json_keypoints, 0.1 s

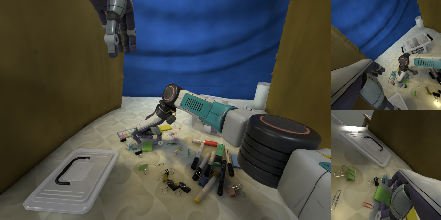R 691 114 14, 0 -1 -100, 4 100 -1, 25, tips 16 18 106, 16 79 105, 6 36 86, -9 31 78, -18 32 70. L 542 121 363, 0 0 -100, -100 0 0, 93, tips 15 10 122, 21 -103 119, 4 -105 123, -13 -106 119, -28 -102 98. Camera 203 7 375, 91 7 -40, 8 -100 0
{"right": {"points": [691.5, 115.0, 134.4, 690.2, 92.0, 14.5, 691.9, 136.6, 14.2], "thumb": [16.2, 17.7, 106.3], "index": [16.4, 78.8, 105.3], "middle": [6.1, 35.9, 86.3], "ring": [-9.1, 31.4, 78.1], "little": [-18.4, 31.8, 70.3]}, "left": {"points": [542.5, 120.9, 483.0, 485.7, 120.9, 363.1, 598.8, 121.0, 362.9], "thumb": [15.0, 9.7, 122.0], "index": [21.2, -103.4, 119.1], "middle": [4.0, -104.9, 122.9], "ring": [-12.5, -105.6, 119.4], "little": [-28.3, -101.5, 98.4]}}

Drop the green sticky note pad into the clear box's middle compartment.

{"right": {"points": [691.6, 113.6, 132.7, 690.6, 90.9, 12.7, 692.6, 136.0, 12.7], "thumb": [16.0, 17.2, 106.3], "index": [16.0, 79.1, 105.5], "middle": [6.1, 36.0, 86.5], "ring": [-9.2, 31.3, 77.6], "little": [-17.9, 32.0, 70.0]}, "left": {"points": [542.3, 120.7, 483.1, 485.6, 120.7, 363.2, 598.7, 120.8, 363.0]}}
